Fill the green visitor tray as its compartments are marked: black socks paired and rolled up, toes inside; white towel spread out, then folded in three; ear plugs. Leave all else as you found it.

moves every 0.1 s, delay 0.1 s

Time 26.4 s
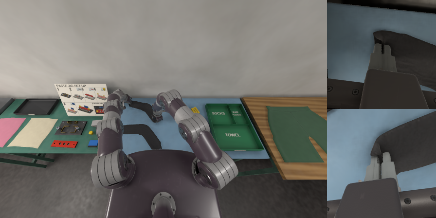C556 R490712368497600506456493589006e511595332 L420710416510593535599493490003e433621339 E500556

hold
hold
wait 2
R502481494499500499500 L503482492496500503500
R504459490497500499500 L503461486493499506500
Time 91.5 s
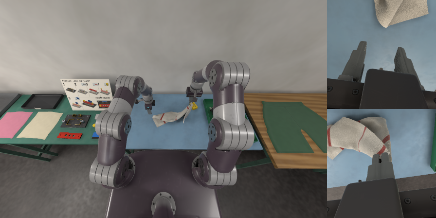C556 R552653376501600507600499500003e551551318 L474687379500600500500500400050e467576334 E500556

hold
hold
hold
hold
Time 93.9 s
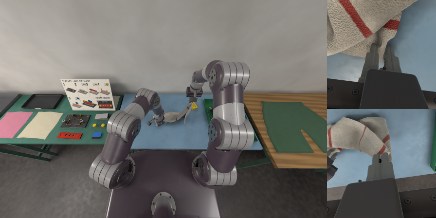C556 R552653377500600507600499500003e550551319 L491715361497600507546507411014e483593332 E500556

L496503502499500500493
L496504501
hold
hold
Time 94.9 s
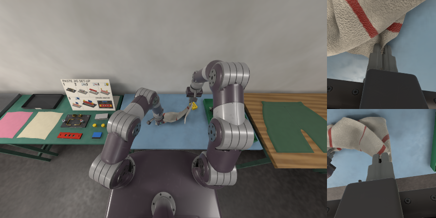C556 R552653377500600507600499500003e550551319 L491714363497600506546507411005e482593333 E500556

R501499485498502500500 L494461484498502499500
R502498480498503500500 L493449481498502499500
R502498479497503500500 L493448480497502499500
R502498478496502500500 L491451481497503499500
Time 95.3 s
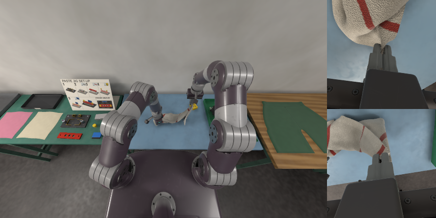C556 R552653371500600505600500497003e551549315 L489701357498600504544505410005e481579328 E500556

R501498478497502500500 L486453482497503499500
R501497477498503499500 L480457482497502499500
R501497475499503499500 L474460481498502500500
R501496473499502500500 L467463481
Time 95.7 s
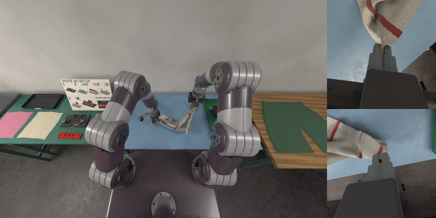C556 R553652363500600501600500494003e551546311 L484683350500600502541501409005e474560320 E500556

R501495471499502500500 L462466481499502500500
R501495469500503500500 L459468482499502500500
R501495468500503500500 L458469482499502501500
R502495469499502499500 L459469482499502501500
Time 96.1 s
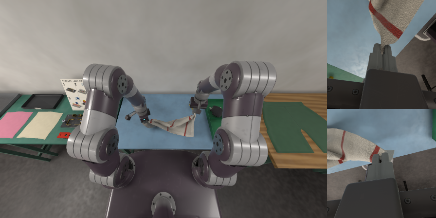C556 R554650350500600501599500490003e552541303 L468665342501600501538500408005e462547309 E500556

R502496470499502499500 L460470482499502501500
R501499474500503500500 L461473484500502501500
R501503480500503500500 L465480489500502501500
R501515496499502500500 L476500502499502501500
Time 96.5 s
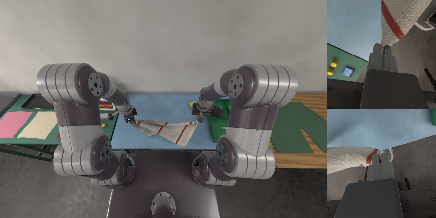C556 R555649337500600501599500486003e552537294 L450653335501600501535501406005e453538296 E500556

R501526513499502500500 L487520518499502501500
R501530530 L495529533
R501529541501502499500 L499529541500501501500
R501526545501502499500 L500526545501502501500
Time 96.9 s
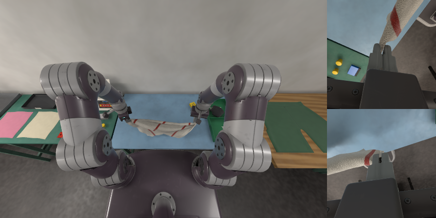C556 R555659342500600499599500483003e553543304 L443659342501600500533499406005e449543305 E500556

R500524545501502500500 L500523545501502500500
R500525545 L501525544
R500527543502502500500 L501527542502501500500
R501532541503502500500 L500532540503502500500
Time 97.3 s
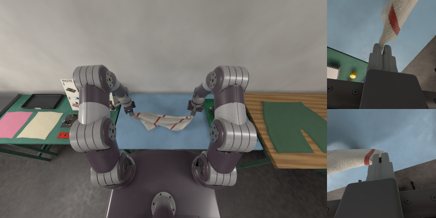C556 R555671361500600498598499481003e553557321 L443671361500600499531499405005e449557321 E500556

R501535538503502500500 L500535538
R501537536503502500500 L500537536503501500500
R500538535503502499500 L500538535504501501500
R500539535503502499500 L501539534504502501500
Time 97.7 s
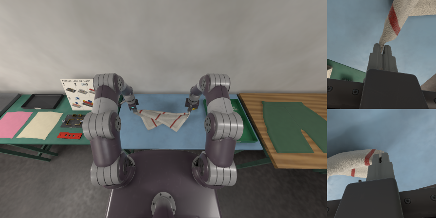C556 R555687378500600501597500478003e553575333 L443686378500600501529501404005e448575333 E500556

R500539535503501500500 L501539534504502500500
R500539535503501500500 L500539534504501500500
R501536533503502500500 L500536532
R500522520 L500521520503501500500
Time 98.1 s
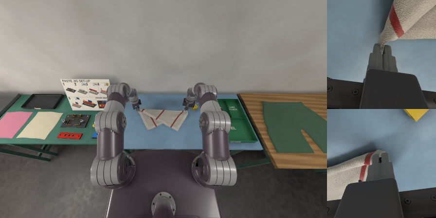C556 R555705393501600503597500476003e553598341 L443705393500600505527505404005e449598341 E500556

R500507507 L500506506
R500498500502500500500
hold
hold
